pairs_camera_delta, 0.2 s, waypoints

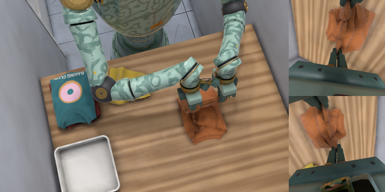R 178 37 1163, 17 56 81, 22 78 -59, 5. L 293 7 1180, 11 57 82, -23 -78 58, 5. Base. Camera 1302, -1 -25 -97

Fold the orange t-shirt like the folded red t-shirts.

R: position x=+11 y=+44 z=+20 rotation rx=-0.5 ry=+0.1 rz=-0.1 grip=-2 | L: position x=+10 y=+40 z=+18 rotation rx=-0.1 ry=-0.2 rz=-0.1 grip=-1 | base forward=+0 left=+0 turn_left=+0.0
